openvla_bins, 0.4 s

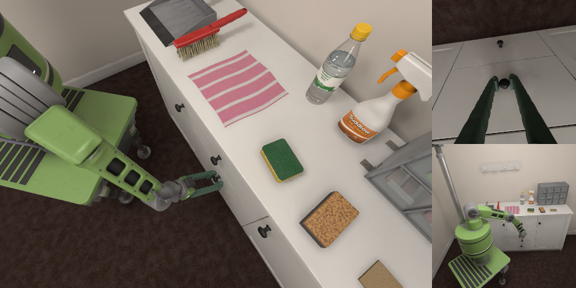R -6 160 861, 55 1 84, -54 -75 37, 34. Camera 1271, -1 -43 -90

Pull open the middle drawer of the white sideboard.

128 128 128 128 128 128 33
